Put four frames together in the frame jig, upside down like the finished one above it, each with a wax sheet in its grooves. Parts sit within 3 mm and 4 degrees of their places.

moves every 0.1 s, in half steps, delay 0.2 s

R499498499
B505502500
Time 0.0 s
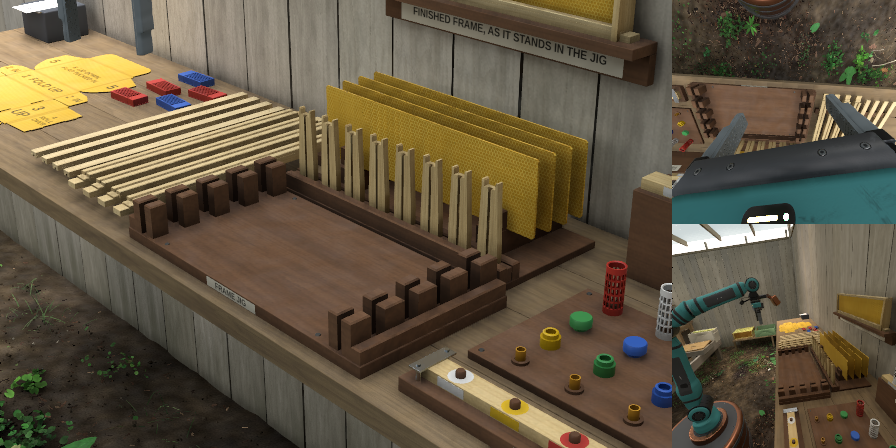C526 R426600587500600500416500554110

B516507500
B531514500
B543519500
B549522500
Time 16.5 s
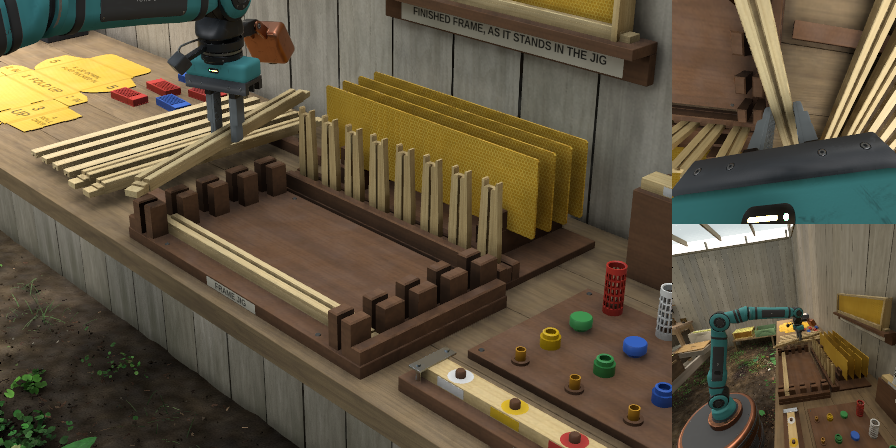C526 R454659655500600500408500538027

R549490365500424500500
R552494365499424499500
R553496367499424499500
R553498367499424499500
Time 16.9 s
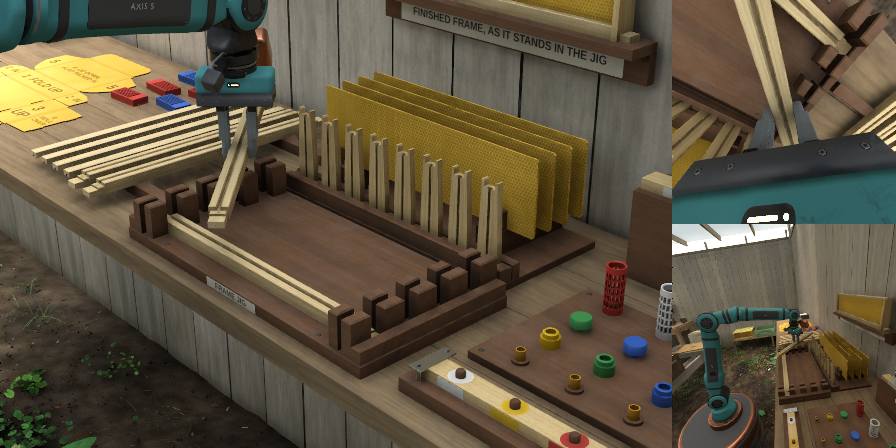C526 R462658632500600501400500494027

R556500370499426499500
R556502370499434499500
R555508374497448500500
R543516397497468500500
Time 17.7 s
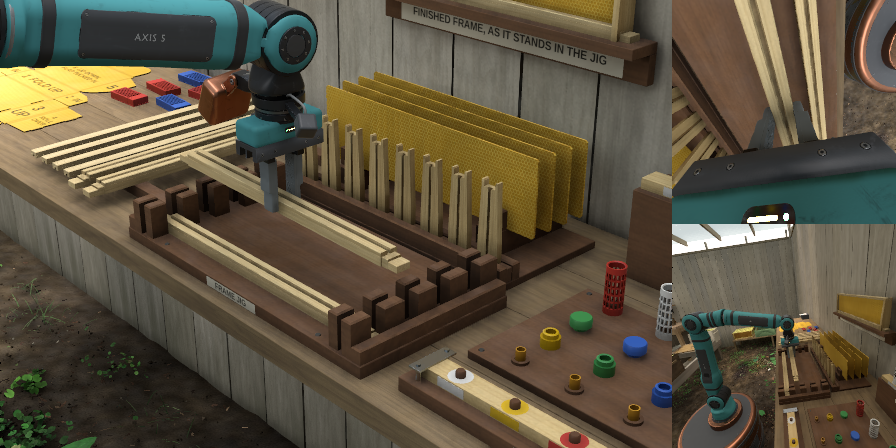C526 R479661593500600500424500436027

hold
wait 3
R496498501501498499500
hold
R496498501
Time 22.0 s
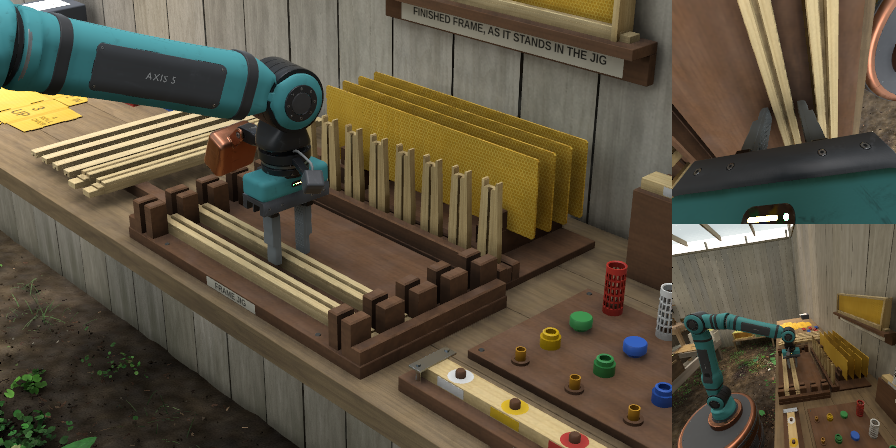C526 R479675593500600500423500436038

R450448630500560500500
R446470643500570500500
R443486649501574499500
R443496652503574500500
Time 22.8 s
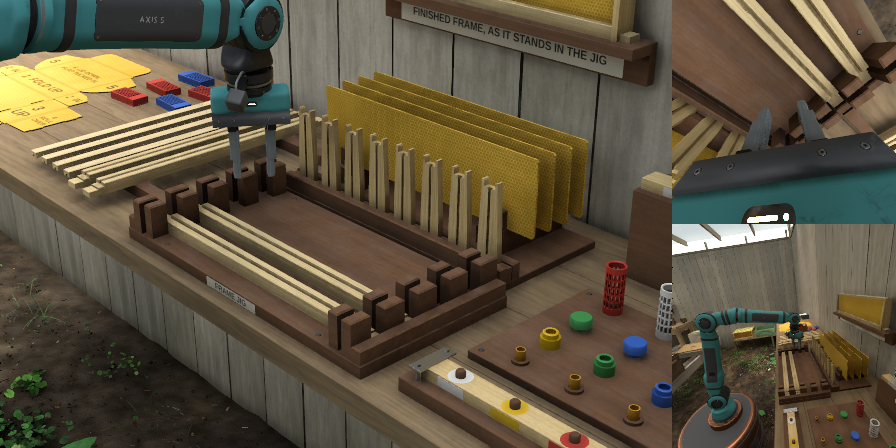C526 R463663636500600499400500501038

R443514652501574499500
R444516650501574499500
R444518647503574500500
R446520640503566500500
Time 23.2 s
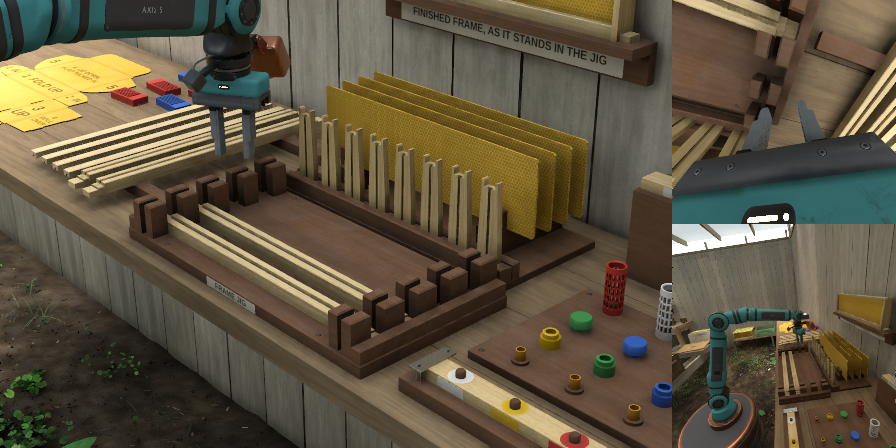C526 R454665662500600499410500543038

R450524630501554501500
R459526601500534500500
R473528569
R486518534
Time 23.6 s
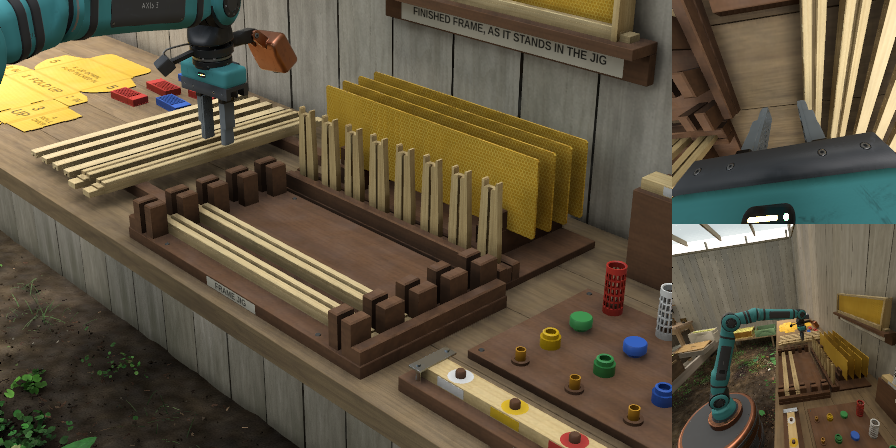C526 R445669686500600500432500573038

hold
R499500501
hold
hold
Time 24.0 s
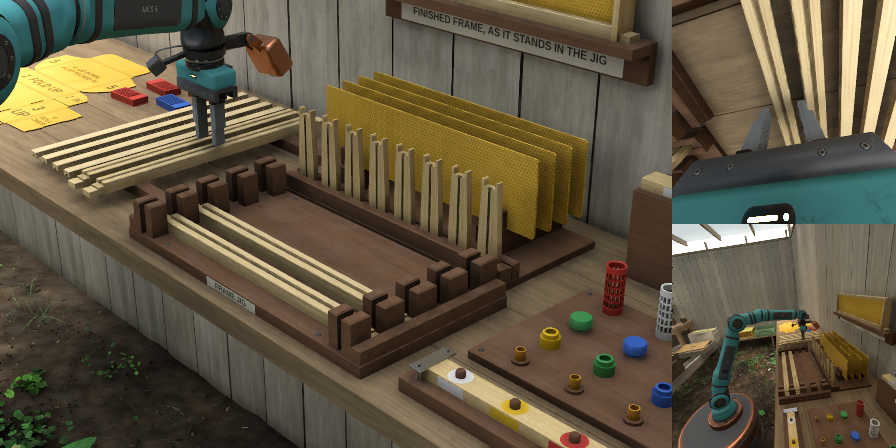C526 R442673692500600499435501576038

hold
hold
R501498496
R503498494
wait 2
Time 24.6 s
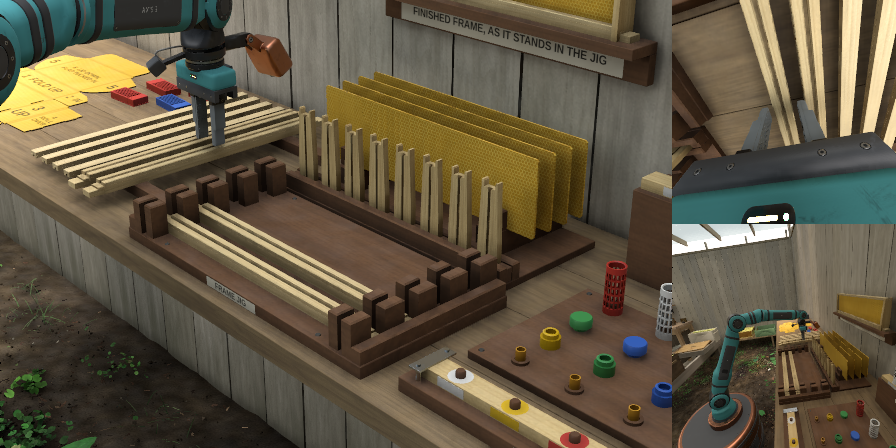C526 R442673692500600499435500576038

hold
R500512500
R500528500
R500536500
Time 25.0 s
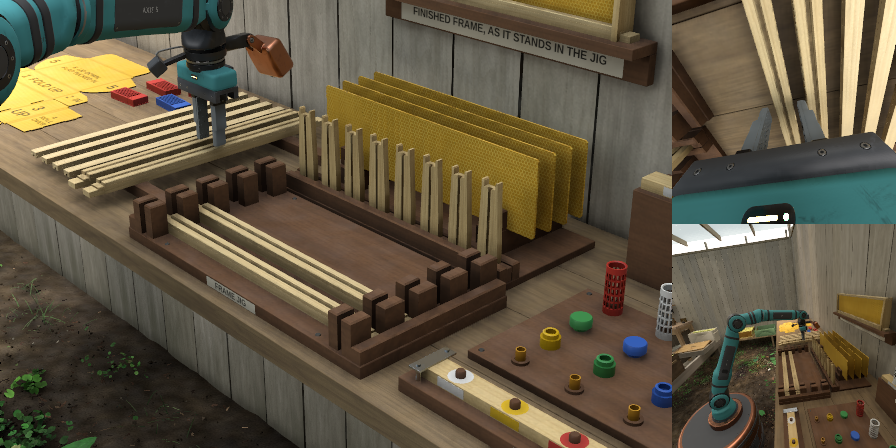C526 R443673692500600500435500576038

R500532497
R500518497
R500508497503502500462
hold
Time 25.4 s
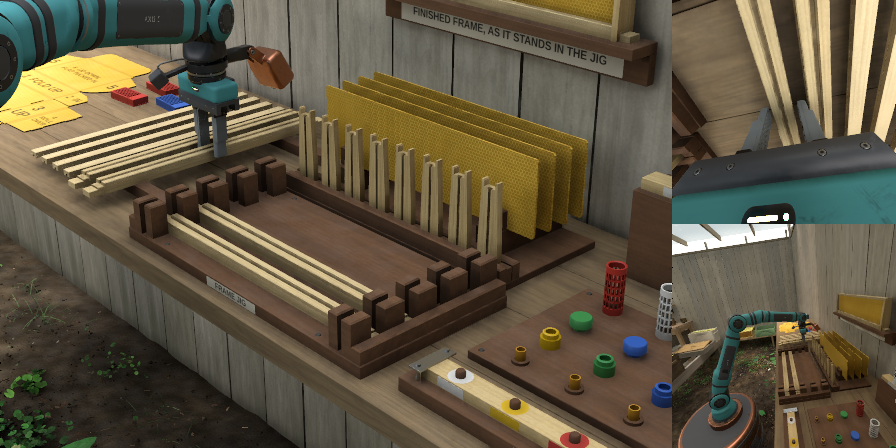C526 R443679692500600499435500576038

hold
R500498497500500500500
R500494497
R500472497
R501446493500498500500
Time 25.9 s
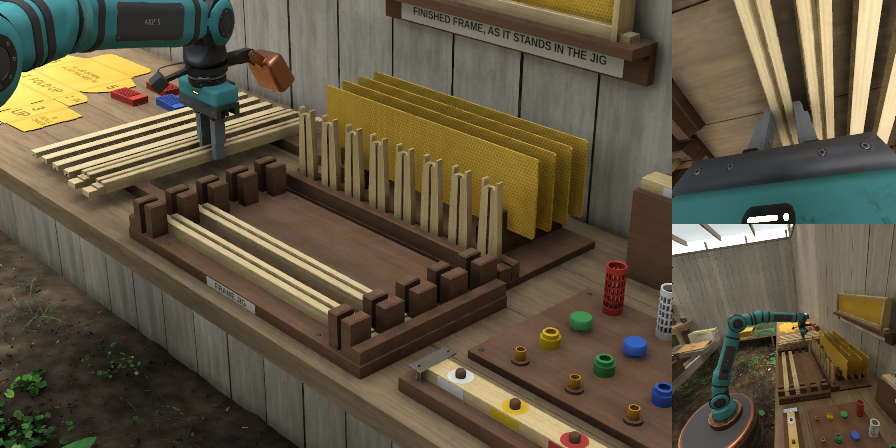C526 R443679692500600500435500576027

R513420462500492500500
R525410424500480500500
R539416390500460500500
R546434371500442500500
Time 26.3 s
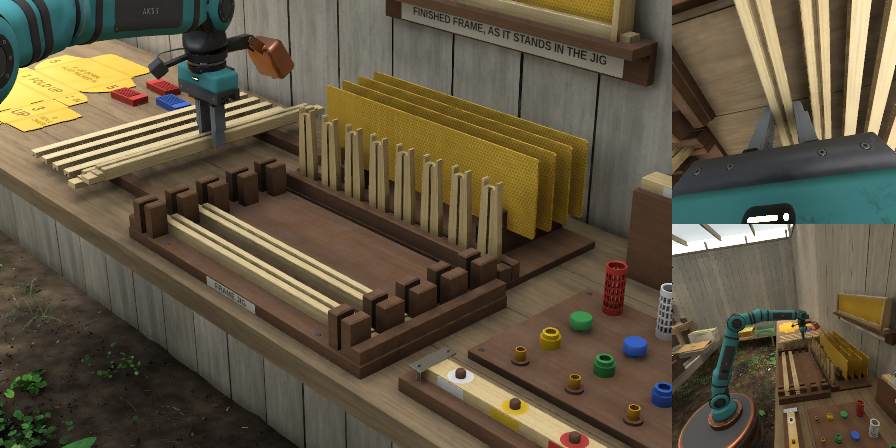C526 R444669687500600500432500573027

R553454364500430500500
R559466364500426500500
R564474364500424500500
R567480364500424500500
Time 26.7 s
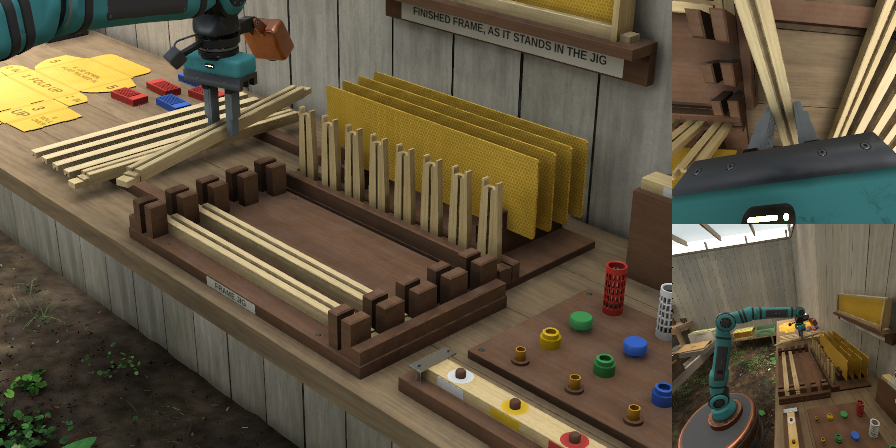C526 R453660666500600500410500543027

R570486367499424499500
R572490368499424499500
R574494368499422499500
R574496368500422500500
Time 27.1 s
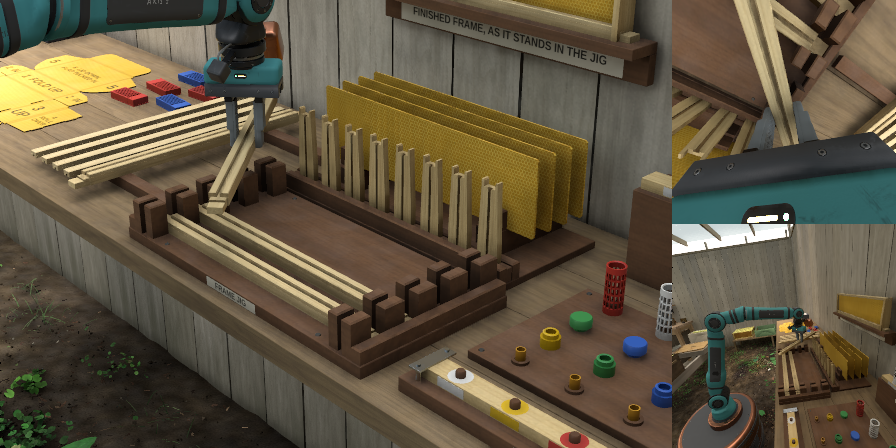C526 R465658643500600500400500500027

R574496368500422500500
R576500370499426499500
R574504371499436499500
R572510377499448499500
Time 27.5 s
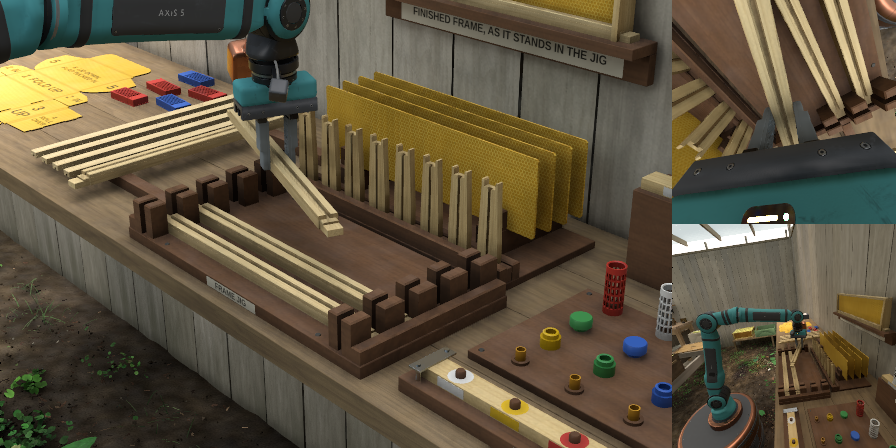C526 R478658621500600501411500455027

R558516399499468499500
R541520431
R520516463
R507508484
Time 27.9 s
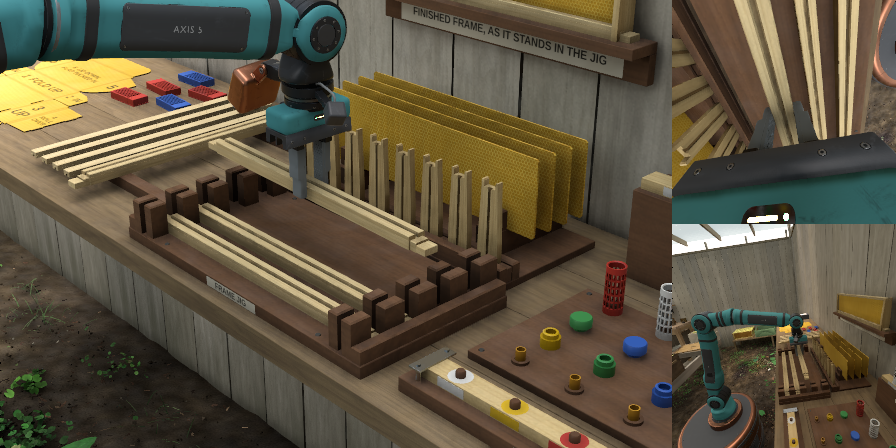C526 R489660603500600501424500435027

hold
hold
hold
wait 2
R496496501
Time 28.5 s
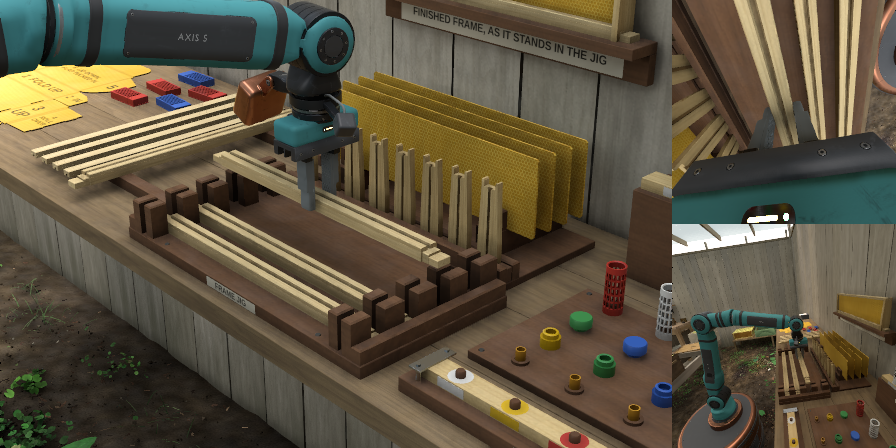C526 R490662601500600500424500435027

hold
R496496501
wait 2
R497506500
R499516501
R499524501499498499500
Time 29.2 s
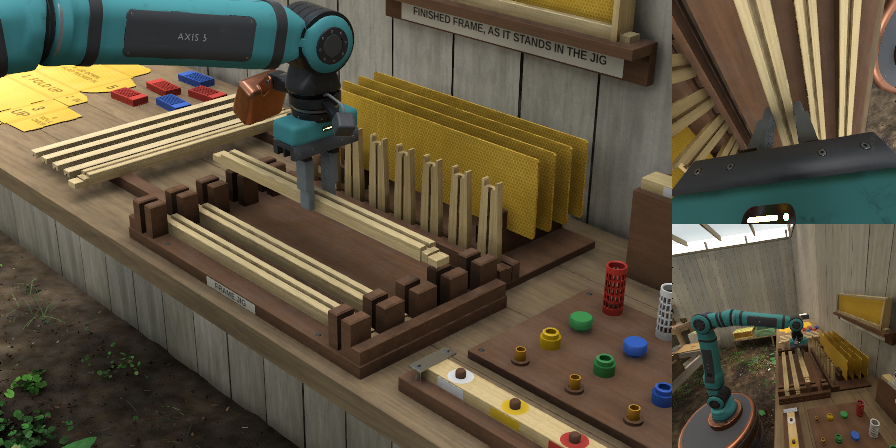C526 R490662601500600500424500435027

R499524499
R499524499497500497500
R499524499497500497500
R497528500
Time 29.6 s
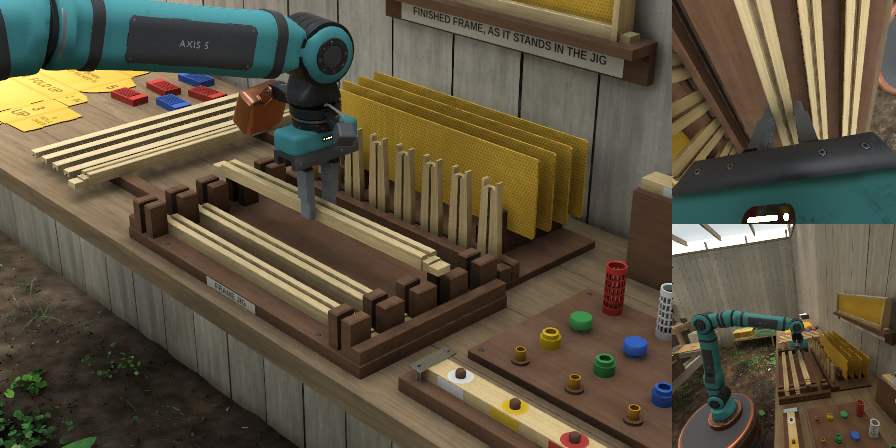C526 R490667602501600499424500435027

R497530500497500497500
R497528500
R497526500
R497520500
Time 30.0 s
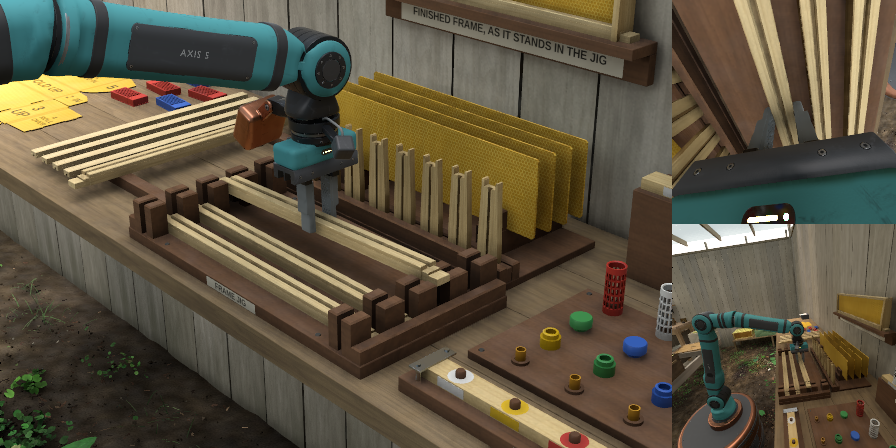C526 R490672602502600498424500435027

R496516501
R496514501
R496514501501500501500
R497516500
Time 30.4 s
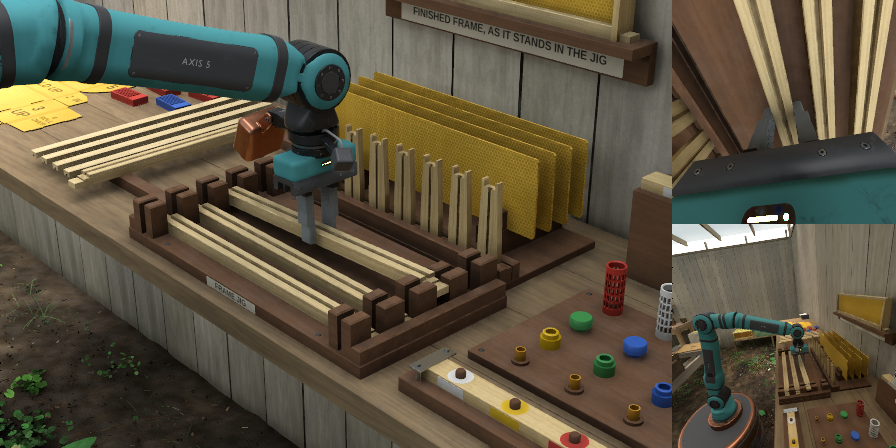C526 R489676602502600498424500435027

R497516500503500503500
R497516500
R497514500503500503500
R497508500
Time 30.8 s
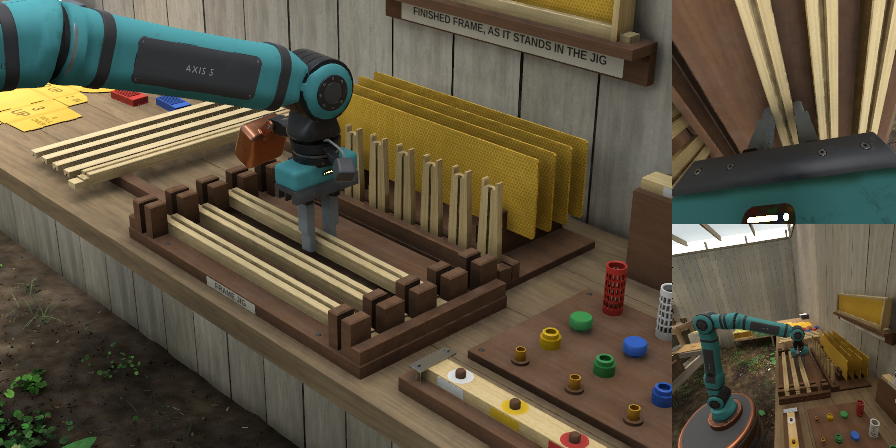C526 R490679602500600499424500435027

hold
hold
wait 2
R497498500501500501511
hold
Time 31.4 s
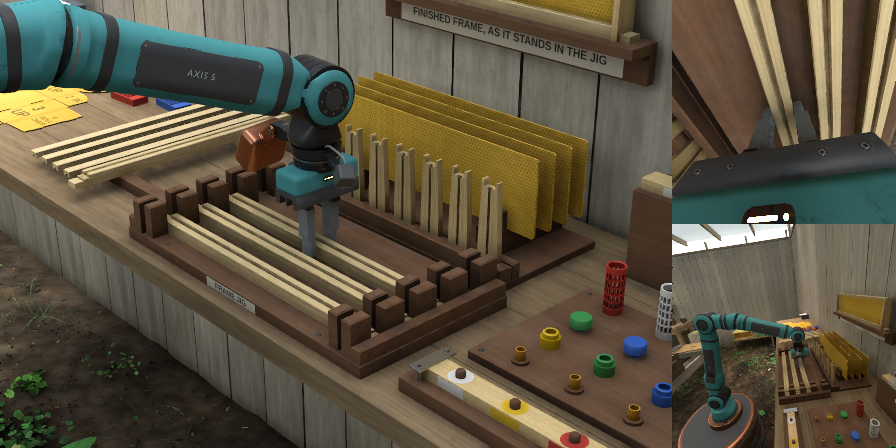C526 R489680602500600499424500435027

R497496500
R497490500
R497470500
R493450507501502499500
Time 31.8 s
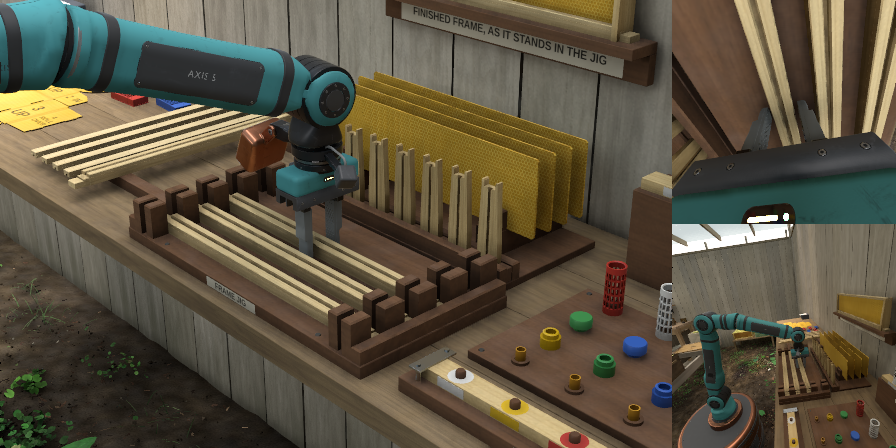C526 R489680602500600500424500435038

R480428531501510499500
R465418561500520500500
R447430594500538500500
R435448613500552500500
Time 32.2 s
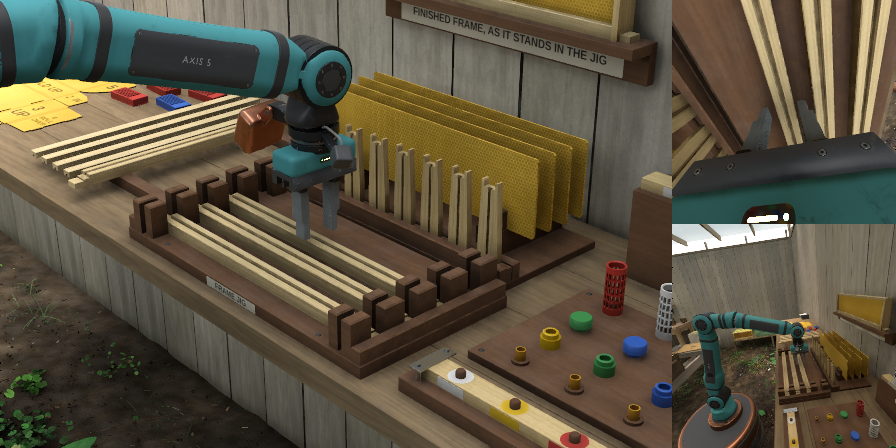C526 R487670606500600500421500439038

R428468626500562500500
R426480632500566500500
R424490633500566500500
R423496635500568500500
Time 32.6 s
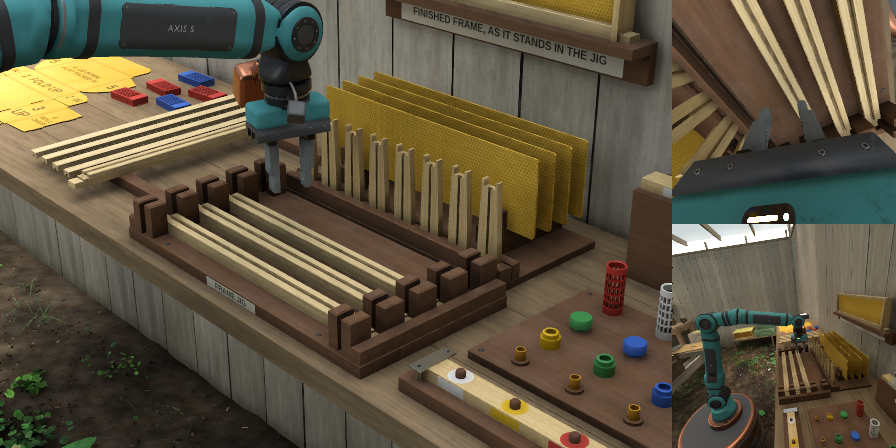C526 R476663626500600500405500468038

R423502635503566500500
R423506635503568500500
R424510633503566500500
R424510633501566501500
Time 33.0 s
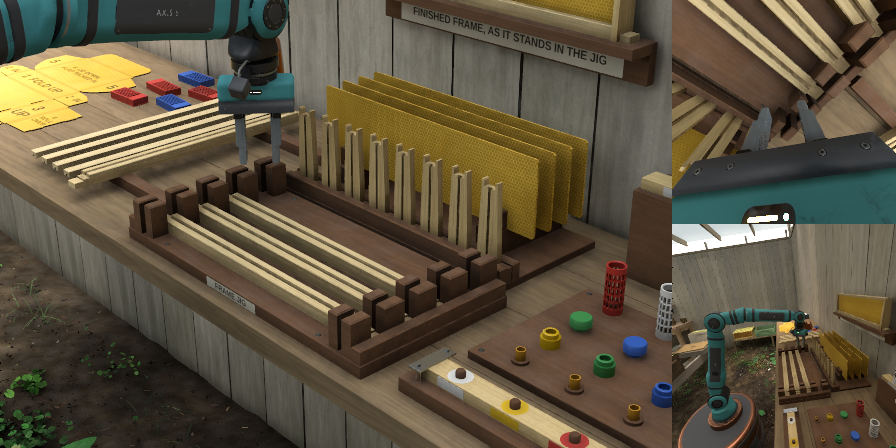C526 R464663649500600500400500507038

R426512635500566500500
R426514632500568500500
R426514632500568500500
R426516629503566500500
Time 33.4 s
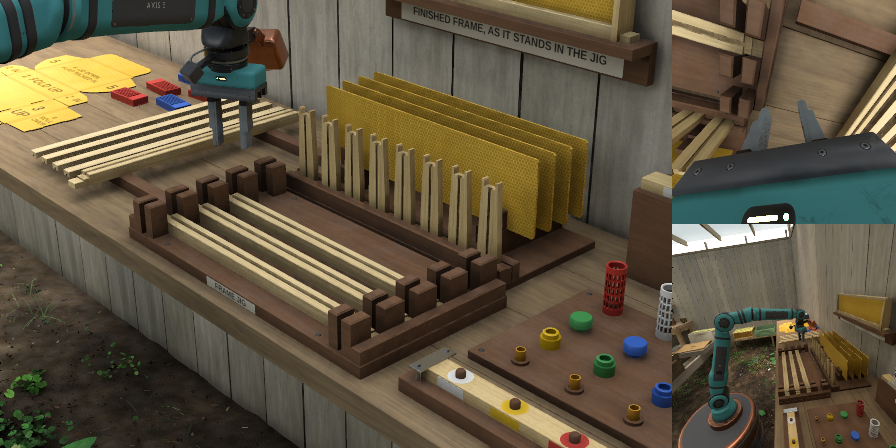C526 R451666672500600499410500545038

R428518626503556500500
R434520615503544500500
R450524588500526500500
R468524558
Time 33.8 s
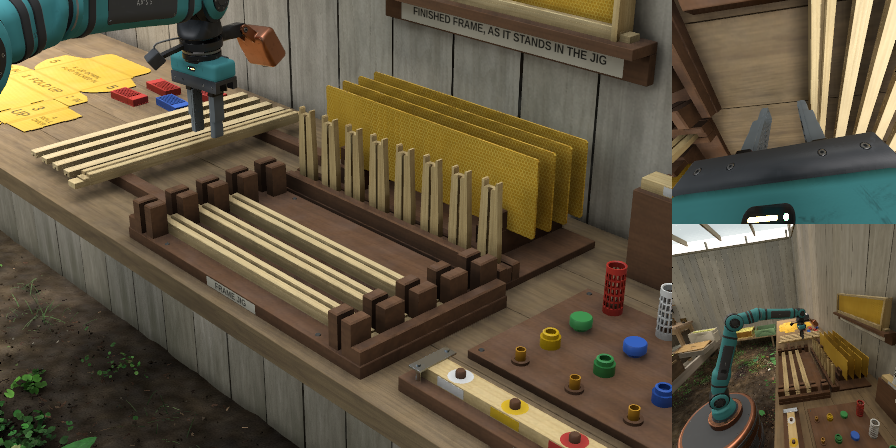C526 R439669694500600500431500572038

R483518528500504500500
hold
hold
hold
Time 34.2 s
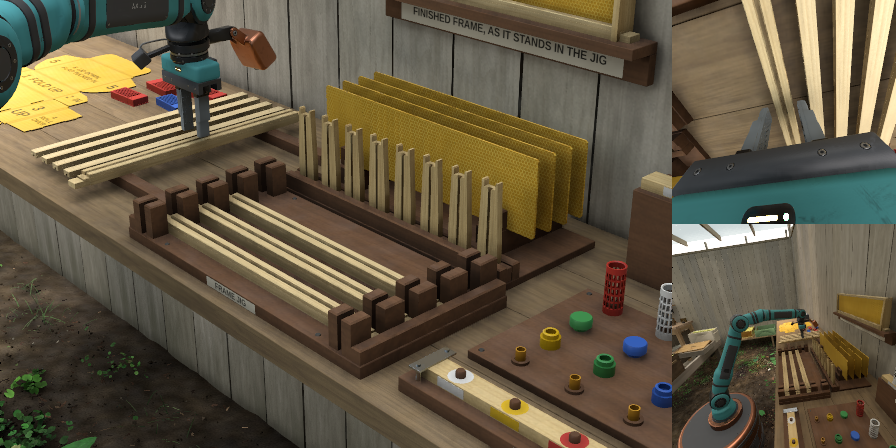C526 R435672701500600499435501576038

R501498499
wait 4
R503498494
hold
hold
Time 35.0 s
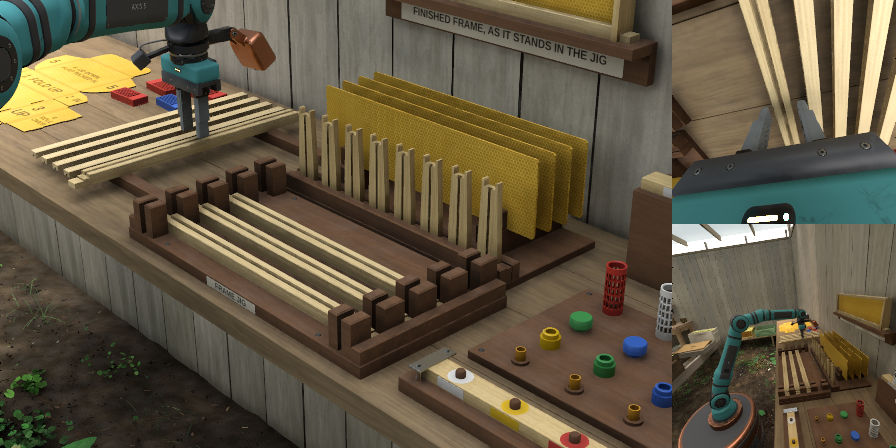C526 R435673702500600500435500576038

hold
hold
R500512497
R500526497
R501536499
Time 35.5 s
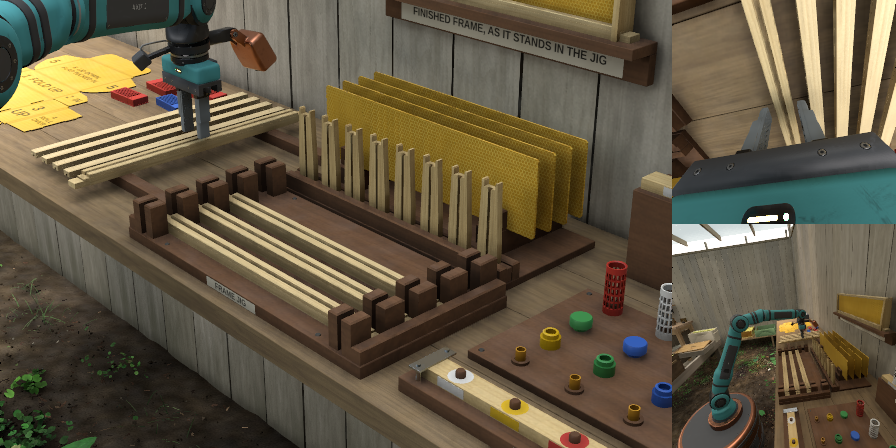C526 R435673701500600500435500576038

R501532499
R500520497
R500508497501500501462
hold
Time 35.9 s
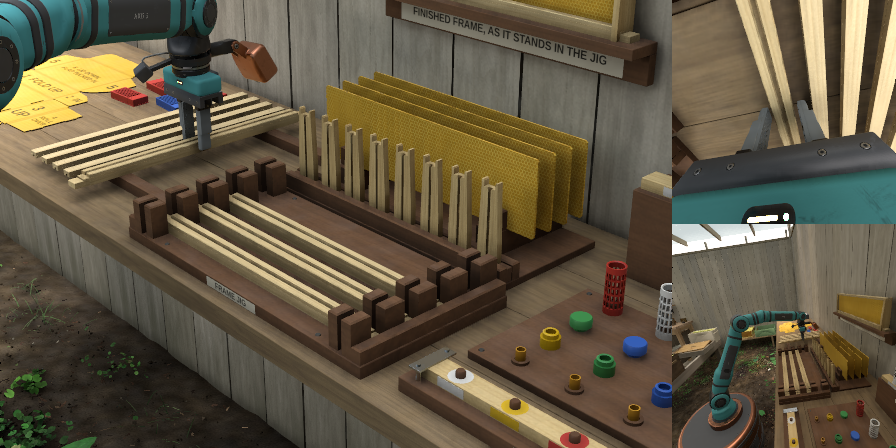C526 R435679701500600500435500576038

hold
hold
R499494499
R499474499
R503450494
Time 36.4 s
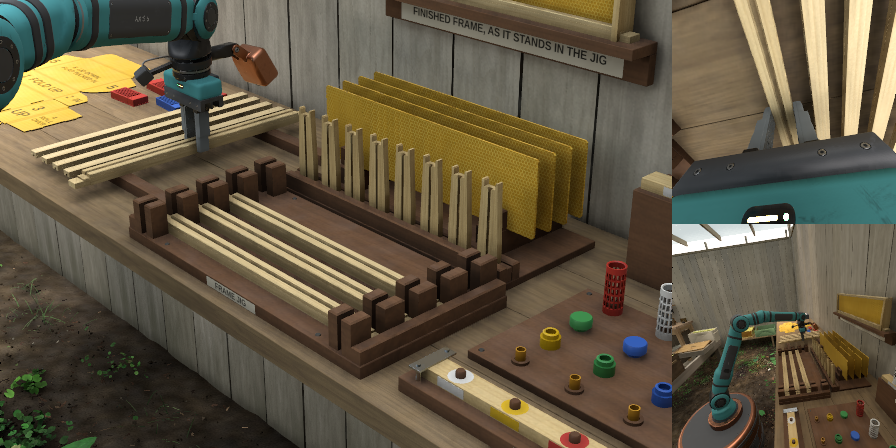C526 R435679701500600500435500576027

R518426470500496500500
R535416442500488500500
R555420411500472500500
R569432391501454499500
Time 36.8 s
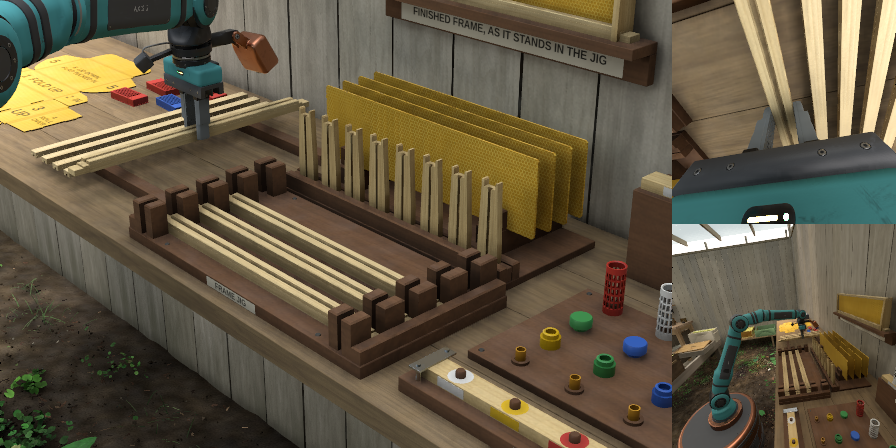C526 R437670698499600500433500575027

R577450379500440500500
R581462375500432500500
R586472374500430500500
R587480375499430499500
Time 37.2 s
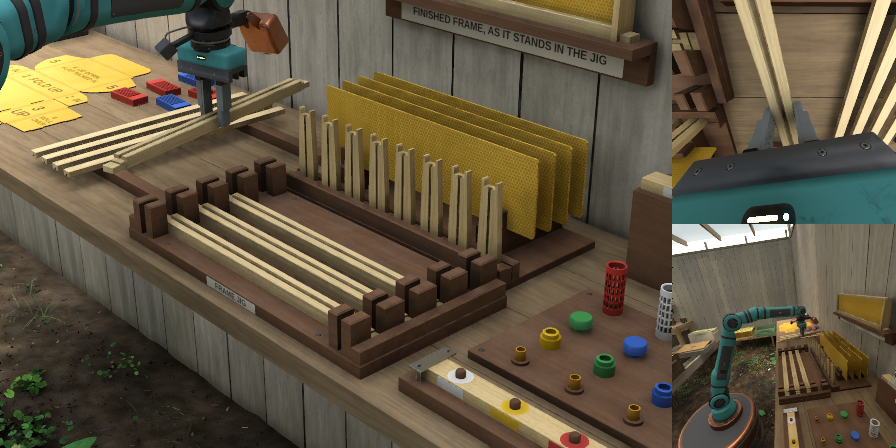C526 R449660679499600500414499550027

R587484375499430499500
R589488377499430499500
R589492377500430500500
R589492377500428500500
